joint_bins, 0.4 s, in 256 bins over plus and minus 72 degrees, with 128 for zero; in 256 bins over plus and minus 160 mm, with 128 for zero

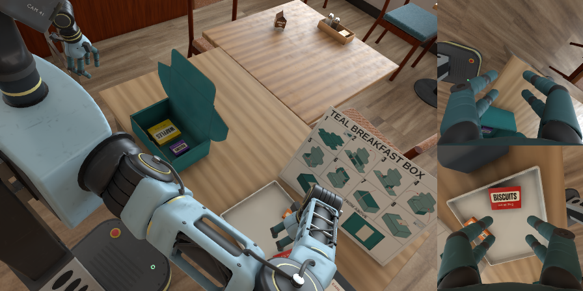R joints 42 101 -69 107 91 -63 -137, 332 -499 107, 0 1 -100, -82 58 1, 54, tips 18 -35 131, 19 35 131, -19 35 131, -19 -35 131. L joints 31 96 -48 125 80 -67 -126, 377 379 151, 14 0 -99, 93 34 13, 39, tips 19 28 131, 19 -28 131, -19 -28 131, -19 28 131. Torso joints 732. Base. Camera -73 -446 899, 53 29 -80, 60 -79 11

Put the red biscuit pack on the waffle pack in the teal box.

128 128 128 125 130 128 121 123 128 128 128 128 128 128 128 128 128 128 128 128 128 128 128 128 128 128 128 90 128 128 128 128 128 128 128 128 128 128 128 128 128 128 128 128
